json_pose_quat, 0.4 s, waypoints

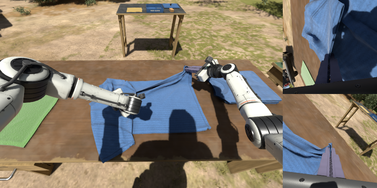R 779 -299 894, 77 39 -50, 60 -70 38, 3. L 563 162 836, 58 50 -64, -48 -42 -77, 3. Base. Head 0 49. Camera 148 0 1365, 66 0 -75, 0 -100 0
{"right": {"position": [0.779, -0.299, 0.894], "rotation": [0.004, -0.776, -0.388, -0.498], "gripper": 0.003}, "left": {"position": [0.563, 0.162, 0.836], "rotation": [0.384, -0.824, 0.376, -0.178], "gripper": 0.003}, "base": [0.000, 0.000, 0.000], "head": [0.000, 0.850]}

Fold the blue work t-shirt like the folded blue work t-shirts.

{"right": {"position": [0.753, -0.304, 0.891], "rotation": [-0.012, -0.710, -0.509, -0.487], "gripper": 0.000}, "left": {"position": [0.564, 0.162, 0.836], "rotation": [0.382, -0.824, 0.378, -0.180], "gripper": 0.000}}
